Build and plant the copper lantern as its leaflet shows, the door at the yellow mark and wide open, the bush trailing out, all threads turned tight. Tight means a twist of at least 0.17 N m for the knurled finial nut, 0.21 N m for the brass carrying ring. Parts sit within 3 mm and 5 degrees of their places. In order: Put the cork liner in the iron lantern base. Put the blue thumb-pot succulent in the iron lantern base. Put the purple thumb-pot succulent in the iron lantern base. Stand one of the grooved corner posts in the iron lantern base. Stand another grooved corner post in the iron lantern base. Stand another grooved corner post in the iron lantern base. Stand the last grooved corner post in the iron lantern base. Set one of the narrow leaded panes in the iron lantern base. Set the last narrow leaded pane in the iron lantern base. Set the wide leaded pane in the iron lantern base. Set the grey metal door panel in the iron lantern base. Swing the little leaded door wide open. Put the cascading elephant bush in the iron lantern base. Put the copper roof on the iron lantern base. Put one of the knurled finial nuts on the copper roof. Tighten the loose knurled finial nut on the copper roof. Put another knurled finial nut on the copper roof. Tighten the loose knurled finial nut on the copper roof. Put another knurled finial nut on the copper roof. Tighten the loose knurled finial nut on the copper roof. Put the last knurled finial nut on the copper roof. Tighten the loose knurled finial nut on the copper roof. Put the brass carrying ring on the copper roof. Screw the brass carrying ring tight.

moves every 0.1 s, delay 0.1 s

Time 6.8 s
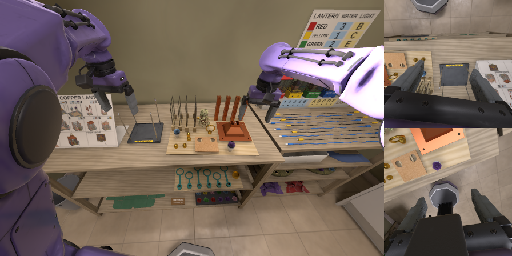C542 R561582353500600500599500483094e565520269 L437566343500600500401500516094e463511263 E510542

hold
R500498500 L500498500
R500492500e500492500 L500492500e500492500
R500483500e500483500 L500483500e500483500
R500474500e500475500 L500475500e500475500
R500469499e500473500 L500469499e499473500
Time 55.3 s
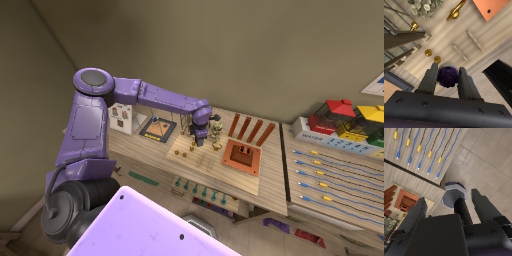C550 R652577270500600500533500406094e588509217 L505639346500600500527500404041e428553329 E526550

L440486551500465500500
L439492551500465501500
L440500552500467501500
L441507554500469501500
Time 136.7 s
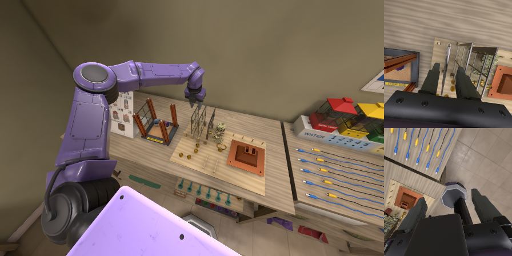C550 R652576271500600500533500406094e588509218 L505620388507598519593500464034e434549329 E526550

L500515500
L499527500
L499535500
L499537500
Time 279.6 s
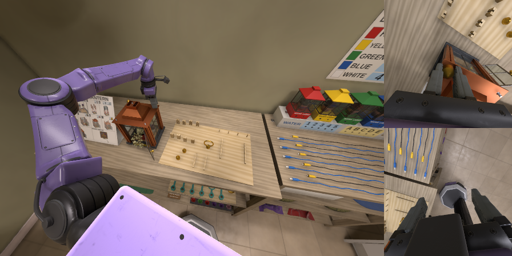C550 R652576271500600500533500406094e588509218 L446620391500600500502500400024e406554319 E526550

L499500500500571500500
L499500500500572500500
L500500500500572500500
L500500500500568500500
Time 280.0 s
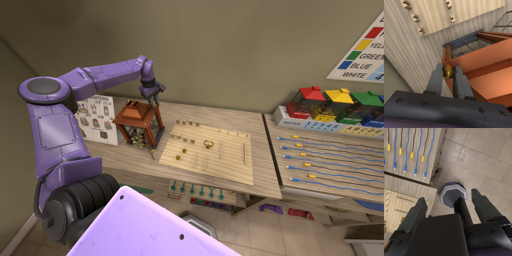C550 R652577271500600500533500406094e588509218 L446621391500600500424500435024e406553319 E526550

L500500500500547500500
L500500500500524500500
hold
hold
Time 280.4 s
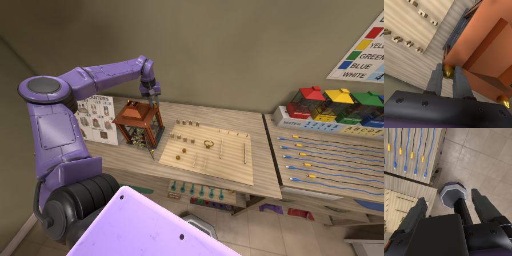C550 R652576271500600500533500406094e588509218 L446621391500600500402500482024e406553319 E526550

hold
L500498500500475500510
L500497500500450500506
L500497500500433500500
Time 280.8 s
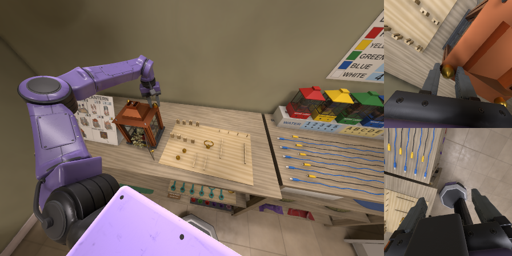C550 R652576271500600500533500406094e588509218 L446620391500600500406500467034e406553319 E526550

L500497500500429500500
L500497500501428500500
L500496500501428500500e497503499
L500496500500429500500e498504500
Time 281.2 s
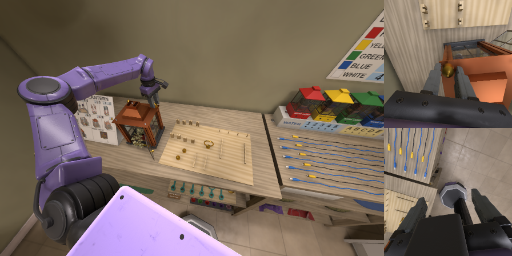C550 R652576271500600500533500406094e588509218 L446619391500600500464500407030e406553319 E526550

L500496500500429499500
L500497500500428500500
L500499500500428500500
L500499499500428500500
